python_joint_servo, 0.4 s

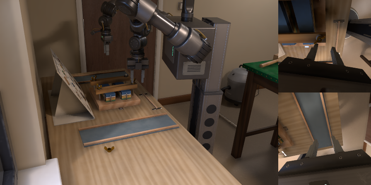R joints 127 45 -125 114 -72 20 -37, 477 -339 164, 0 1 -100, 21 -98 -1, 44. L joints 127 6 -115 140 -50 9 -52, 321 94 130, 0 0 -100, -100 1 0, 43. Torso joints 716. Base. Camera 495 1387 661, -13 -90 -42, -99 13 2
right.servo_j([2.209, 0.778, -2.180, 1.991, -1.262, 0.349, -0.649])
right.gripper.move(0.044)
left.servo_j([2.208, 0.112, -2.006, 2.448, -0.872, 0.166, -0.901])
left.gripper.move(0.043)
torso.move(0.716)
base.move(0.000, 0.000, 0.000)

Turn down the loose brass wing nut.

right.servo_j([2.209, 0.778, -2.179, 1.993, -1.262, 0.348, -0.647])
left.servo_j([2.201, -0.004, -1.967, 2.342, -0.868, 0.201, -0.814])
left.gripper.move(0.044)
